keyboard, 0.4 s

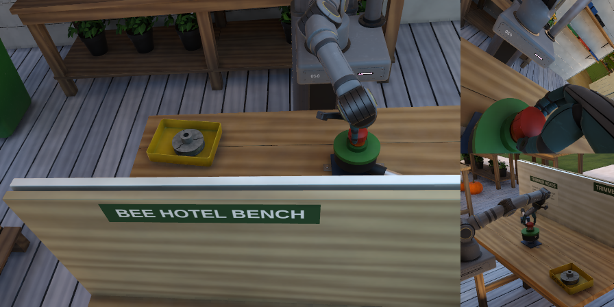R 223 780 733, 0 100 0, 49 0 87, 38, tips 13 14 104, 18 65 105, 3 64 105. Base. Camera 918, -10 74 67, 99 13 0

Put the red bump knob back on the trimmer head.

> f7 x14
